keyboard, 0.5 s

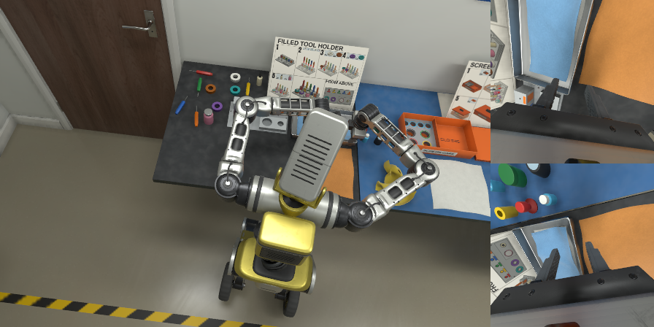R 536 1280 891, 2 98 21, -11 21 -97, 50. L 356 1279 910, 2 98 21, -11 21 -97, 50. Base. Camera 1387, 5 87 49, 100 -6 0

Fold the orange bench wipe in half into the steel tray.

R> a2 f13 s39 k4 L> a2 f12 s40 k4
